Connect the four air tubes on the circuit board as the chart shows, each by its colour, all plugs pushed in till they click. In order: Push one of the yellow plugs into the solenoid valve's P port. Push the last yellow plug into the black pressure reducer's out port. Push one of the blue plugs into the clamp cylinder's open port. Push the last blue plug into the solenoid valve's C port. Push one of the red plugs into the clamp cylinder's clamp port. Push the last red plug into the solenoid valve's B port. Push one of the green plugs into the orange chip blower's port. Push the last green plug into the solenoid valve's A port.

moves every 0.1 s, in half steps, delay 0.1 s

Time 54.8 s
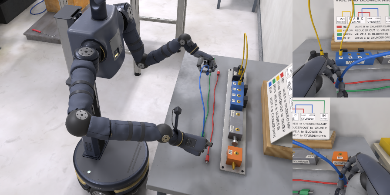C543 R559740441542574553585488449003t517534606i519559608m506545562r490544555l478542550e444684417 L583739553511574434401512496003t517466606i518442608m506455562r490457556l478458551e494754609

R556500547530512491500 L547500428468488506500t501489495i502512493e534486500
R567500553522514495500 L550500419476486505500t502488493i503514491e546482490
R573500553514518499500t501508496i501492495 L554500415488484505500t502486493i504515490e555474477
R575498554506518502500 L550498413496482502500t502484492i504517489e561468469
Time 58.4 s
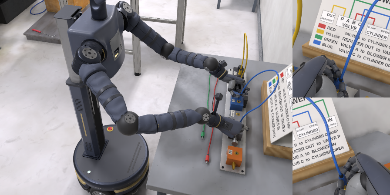C543 R604741466557560556572497430003t518534606i518559607m506545562r490543556l478542550e481706437 L615741509521564426403501474003t518467606i519442608m506455562r490457556l478458551e528730597

hold
hold
hold
hold
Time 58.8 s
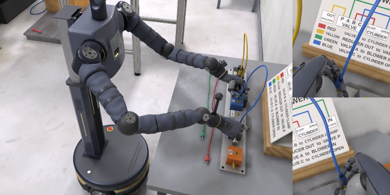C543 R604741466557560556572497430003t518534606i518559607m506545562r490543556l478542550e481706437 L615741509521564426403501474003t518467606i519442608m506455562r490457556l478458551e528730597

hold
hold
hold
hold
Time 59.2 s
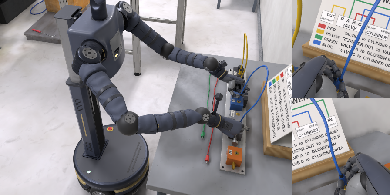C543 R604741466557560556572497430003t518534606i518559607m506545562r490543556l478542550e481706437 L615741509521564426403501474003t518467606i519442608m506455562r490457556l478458551e528730597

hold
hold
hold
hold
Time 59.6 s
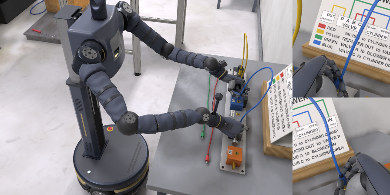C543 R604741466557560556572497430003t518534606i518559607m506545562r490543556l478542550e481706437 L615741509521564426403501474003t518467606i519442608m506455562r490457556l478458551e528730597

hold
R500500500500500498500
hold
R500502500 L500500500500500498500
R500504500 L500504500
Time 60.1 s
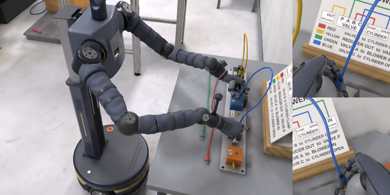C543 R604742466557560556572497430003t518534606i518559607m506545562r490543556l478542550e481706437 L615741509521564426403501474003t518467606i519442608m506455562r490457556l478458551e528730597

R498506500 L500506500
R498508500 L500508500
R498510500502500494500 L498508500500500494500
R498510500502500490500 L496508500498500490500
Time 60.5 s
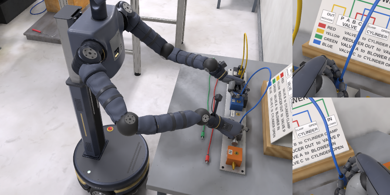C543 R604743466557560556572496430003t518534606i518559607m506545562r490543556l478542550e481708437 L615743509521563426403502474003t518467606i519442608m506455562r490457556l478458551e527731597

R496508500502500492500i502492496 L496508500498500492500
R498506500t501509496i502490495 Lt501490495i502511493m500500501
Rt501511494i502488493 Lt501488494i502513492
Rt501513493i502487492 Lt501486493i502514491
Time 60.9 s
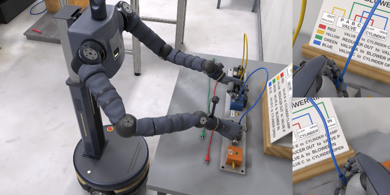C543 R603743466560556557572493431003t518534606i519559607m506545562r490543556l478542550e479711438 L614743509524561425404507474003t518467606i519442608m506455562r490457556l478458551e526733598

Rt501515492i503485491 Lt501485492i502516490
Rt501516491i503484490 Lt501483491i502517488
Lt502482491i504518488
hold
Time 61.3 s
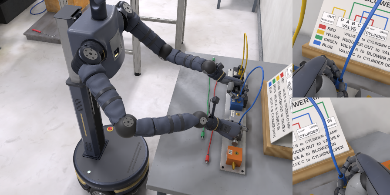C543 R603744466560556557572493430003t519534605i520558607m506545562r490543556l478542550e479711438 L615743509525561425404507474003t518466606i519442608m506455563r490457556l478458551e526733598

hold
hold
hold
hold
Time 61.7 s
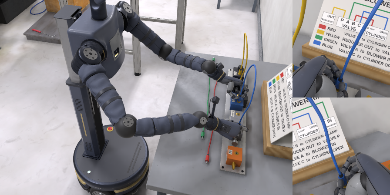C543 R603744466560556557572493430003t519534605i520558607m506545562r490543556l478542550e479711438 L615743509525561425404507474003t518466606i518442608m506455563r490457556l478458551e526733598

hold
hold
hold
hold
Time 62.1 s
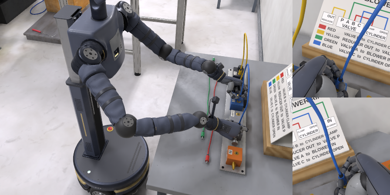C543 R603744466560556557572493430003t519534605i520558607m506545562r490543556l478542550e479711438 L615743509525561425404507474003t518466606i518442608m506455563r490457556l478458551e526733598

hold
hold
hold
R500506500
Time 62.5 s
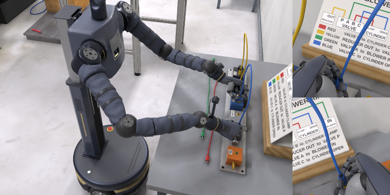C543 R603744466560556557572493430003t519534605i520558607m506545562r490543556l478542550e479711438 L615743509525561425404507474003t518466606i518442608m506455563r490457556l478458551e526733598

R500508500 L498508500
R500512500498500502500 L498512500502500502500
R500518500496500504500 L500518500504500504500
R500522500492500508500 L500522500510500506500
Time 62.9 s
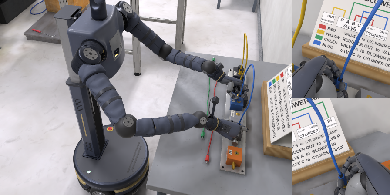C543 R603744466560557556572493431003t519534605i520558607m506545562r490543556l478542550e480711438 L614744509524562425404507474003t518466606i518442608m506455563r490457556l478458551e526733598

R500520498491500512500 L498520500514500505500
R498524498489500515500e512482499 L498524502516498507500
R498528498487502515500e512484501 L498528502516498507500
R498532498489502513500 L498532502516500507500
